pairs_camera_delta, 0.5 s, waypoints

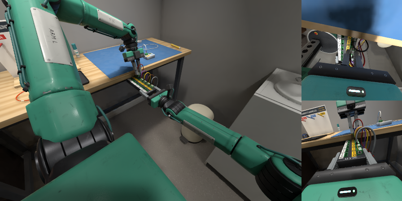R -20 -60 669, -65 -51 56, 76 -43 49, 70. L -71 -165 704, 23 88 41, 76 -43 49, 14. Camera 1210, 0 -75 -66

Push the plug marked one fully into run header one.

R: position x=+0 y=-1 z=-1 rotation rx=+0.3 ry=-0.1 rz=+0.2 grip=-10 | L: position x=+0 y=+0 z=+0 grip=-14
